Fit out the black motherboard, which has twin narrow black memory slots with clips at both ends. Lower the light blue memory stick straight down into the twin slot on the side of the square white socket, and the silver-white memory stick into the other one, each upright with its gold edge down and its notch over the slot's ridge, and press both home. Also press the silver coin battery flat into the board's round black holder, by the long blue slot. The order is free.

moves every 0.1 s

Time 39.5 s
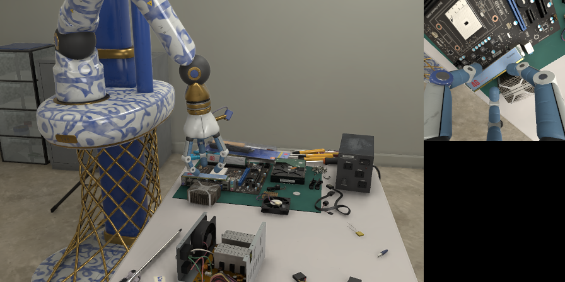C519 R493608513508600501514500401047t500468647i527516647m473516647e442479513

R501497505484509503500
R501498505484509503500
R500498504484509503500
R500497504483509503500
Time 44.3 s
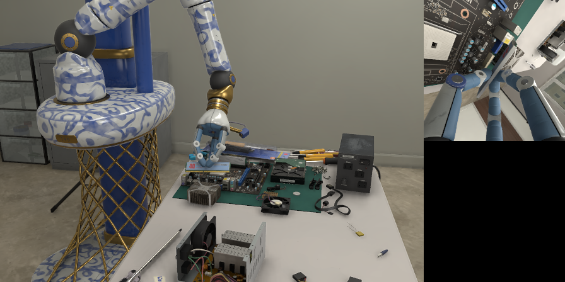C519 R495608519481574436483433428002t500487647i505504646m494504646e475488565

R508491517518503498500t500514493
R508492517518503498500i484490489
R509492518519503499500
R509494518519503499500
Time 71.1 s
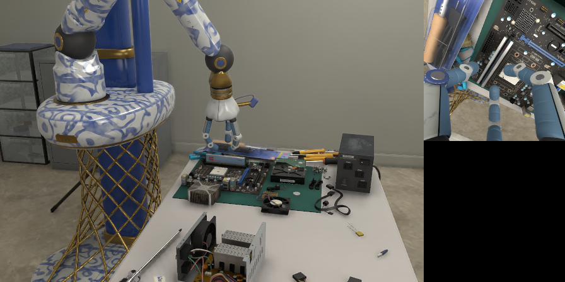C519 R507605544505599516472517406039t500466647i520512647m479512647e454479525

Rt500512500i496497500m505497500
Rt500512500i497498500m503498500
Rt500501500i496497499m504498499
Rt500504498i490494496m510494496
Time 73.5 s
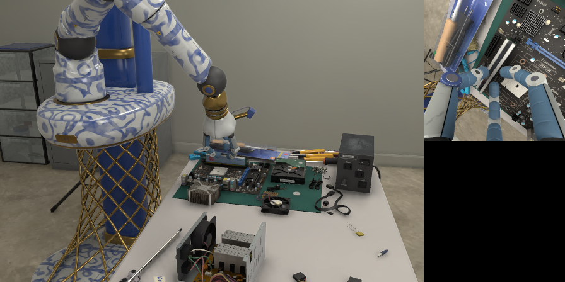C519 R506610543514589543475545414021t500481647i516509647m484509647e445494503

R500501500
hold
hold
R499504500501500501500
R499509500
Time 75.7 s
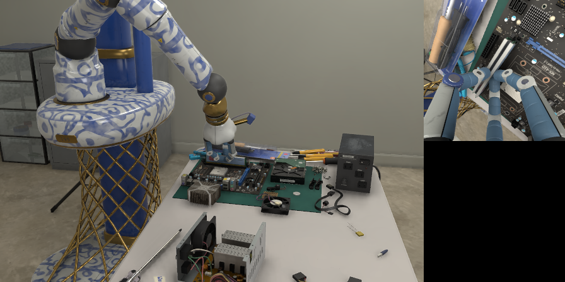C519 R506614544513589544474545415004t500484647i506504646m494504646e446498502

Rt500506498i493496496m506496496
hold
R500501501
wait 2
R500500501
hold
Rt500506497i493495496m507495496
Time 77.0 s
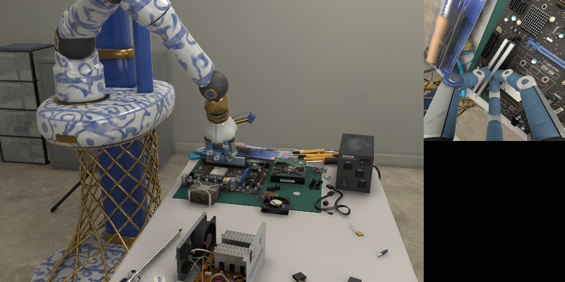C519 R506614544511591539474541412004t500484646i506504647m494504646e448496505

R500500502491500503500t500507497i492494495m508495495
R500500502491500503500t500508497i490494494m510494494
R500500502490500503500i489493493m511494493
R500500501490500503500t500508497
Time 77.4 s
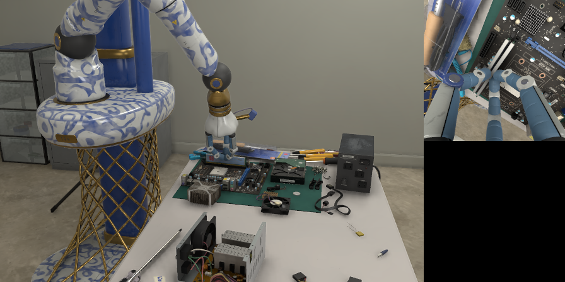C519 R507613544508596527473528408003t500485646i506503646m494503646e454489514

R500500501490500503500t500505498i493496496m507496496
R500500501490500503500
R500501501492500502500
R500501500
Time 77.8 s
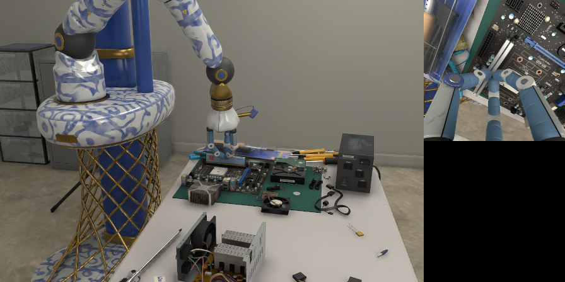C519 R507613545505599516472517405002t500486645i506503646m494502646e459484525

hold
hold
hold
R499500499t500502499i496498497m505499497
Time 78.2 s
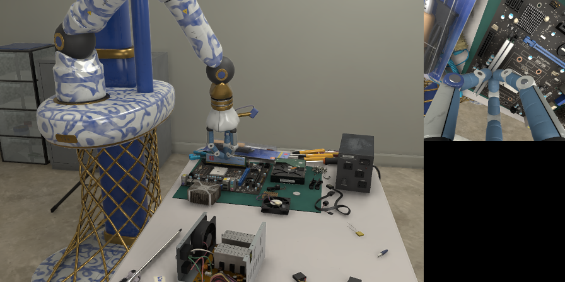C519 R507613545505599516472516405002t500486645i506502646m494502646e459484526

R499499500t500495500i505504499m495504499
R498498500t500488501i515510500m485510501
R498499499t500485501i518512501m481512501
R499500499501501500500t500489501
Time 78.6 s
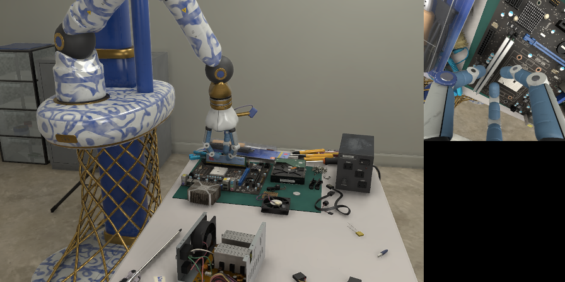C519 R506612544504599515472516405025t500476646i516510646m483509646e458483526

R499500500
R499500500
R499500501
R499501500
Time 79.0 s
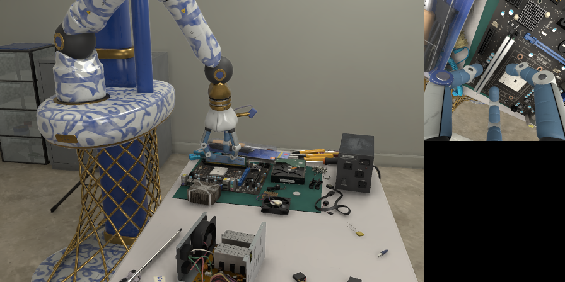C519 R506612545505599516471517406042t500471647i525515647m475514646e458483525

R499502500
R500504500
R500506500
R500508500
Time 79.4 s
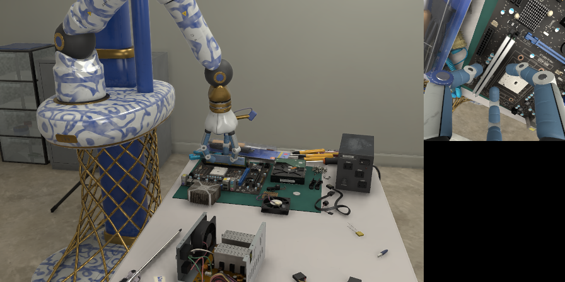C519 R505615545504599516471517406042t500471647i525515647m475515646e459484525

R500509500
R500508500
R500506500
hold
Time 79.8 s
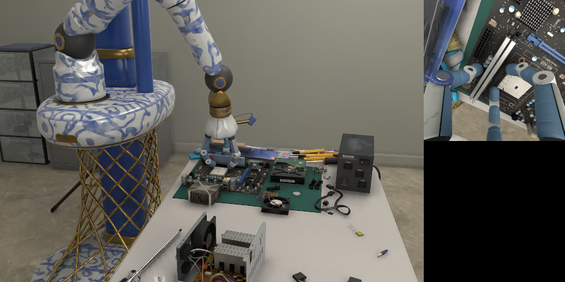C519 R505618545504599516471517406042t500471647i525515647m475515646e461487525

R500501500
Rt500503500i497498500m502499500
Rt500505500i495497500m504498500
Rt500505500
Rt500505500i495497500m504498500
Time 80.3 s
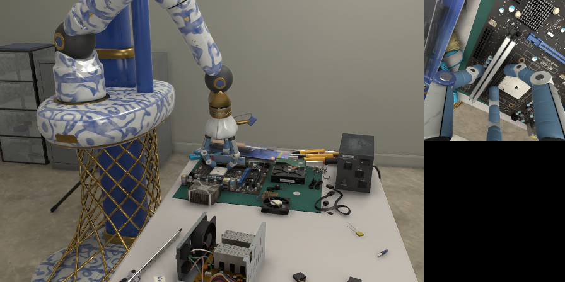C519 R506618545504599516471517406036t500475647i521512647m476513647e461487525

Rt500500499i495497500m505498500
Rt500499500i495497500m505498500
Ri495497500m504498500
Ri495497499m504498500
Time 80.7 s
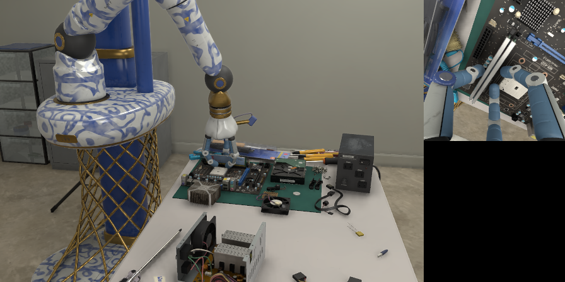C519 R506618545504599516471517406028t500474647i516509647m481511647e461487525

Ri495497500m505498500
Ri495497500m505498500
Ri495497500m505497500
Ri495497500m505497500
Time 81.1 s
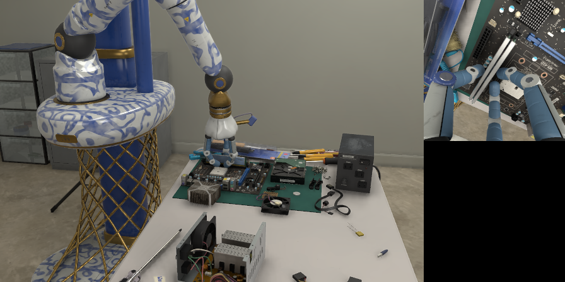C519 R506618544505599516471517406021t500474647i511506647m486509647e461487525

Ri495497500m505497500
Ri495497500m505497500
Rm505497500
Rm505497500
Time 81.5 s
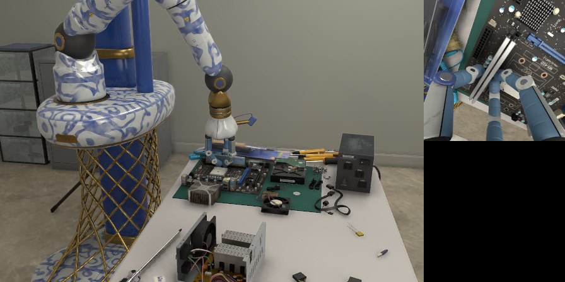C519 R506618544505599516471517406013t500474647i506503648m491505647e461487525

Rt500501500i498499499m504498499
Rt500509497i489494493m510494494
Rt500518492i478487483m521488484
Rt500527486i468482471m530483473
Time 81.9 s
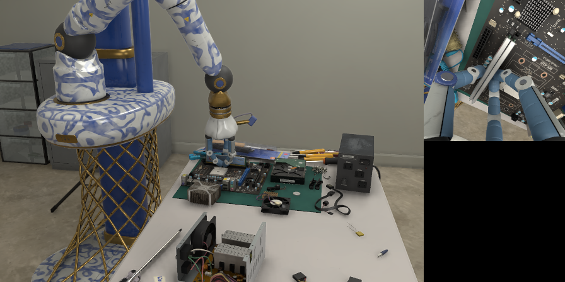C519 R506618544505599516471517406008t500477646i505503647m494503647e461487525

Rt500527485i466481468m531483470
Rt500524487i468481469m530483472
Ri469481469m529483472
Rm528483472
Ri470481469m527483472
Ri471481469
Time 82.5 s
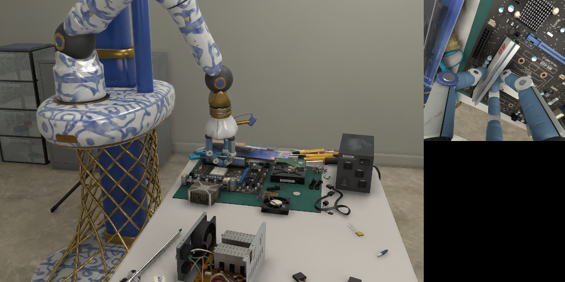C519 R506618544504599516471516406005t500480645i504503647m495503646e461487525

Rm526484473
Ri472481469m525485473
Ri473481470m524485474
Ri474481470
Rm523484475
Ri475481471m522484475
Ri476481472
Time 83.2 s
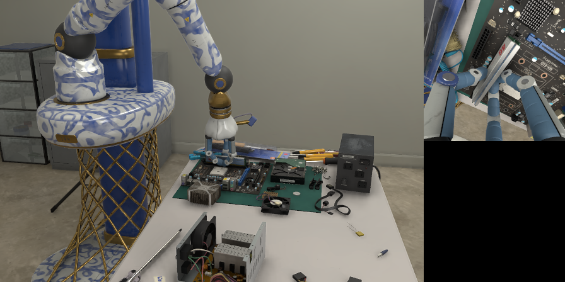C519 R506618545505599516471517406004t500480645i504503644m494502643e461487525

hold
Ri476483474m521485477
Ri477484476
Rm521487479
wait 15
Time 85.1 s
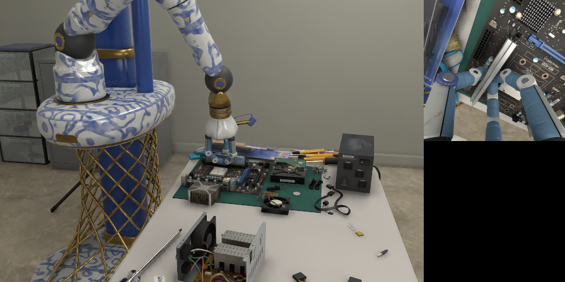C519 R506618545505599516471517406004t500480645i504500642m494500641e461487525

hold
hold
hold
hold
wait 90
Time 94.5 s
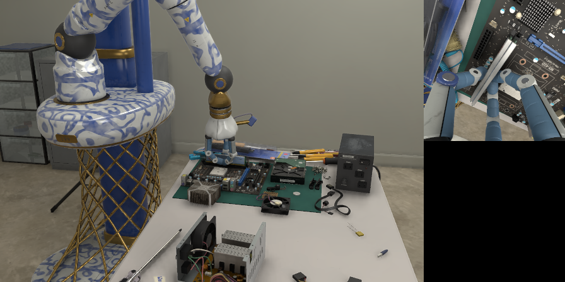C519 R506618545505599516471517406004t500480645i504500642m494500641e461487525

R500500500499498500500
R500501500497495501500
R501500501496492501500
R501500501495491501500
